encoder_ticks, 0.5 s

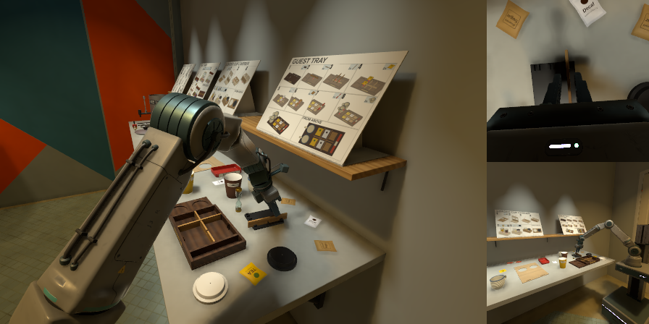R joints 65 39 14 87 -37 40 -115, 378 -567 805, -2 -42 -91, -100 8 -1, 21. Torso joints 355. Base. Camera -189 -152 1264, 83 -42 -37, -45 -90 2
2785,2493,2202,3036,1624,2508,736,21,355,0,0,2048

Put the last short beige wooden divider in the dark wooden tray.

2768,2514,2182,3047,1607,2485,767,21,355,0,0,2048
